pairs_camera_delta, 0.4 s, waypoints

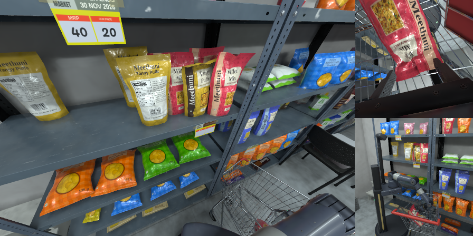R 571 631 645, -71 69 14, 41 56 -71, 85. Base. Head 13 38. Camera 1616, 0 -79 -61

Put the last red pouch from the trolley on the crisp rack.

position x=-22 y=+25 z=+5 rotation rx=-0.9 ry=-0.2 rz=+0.1 grip=+3 | base forward=+0 left=+0 turn_left=+0.0 | head pan=-0.1 tilt=+0.0
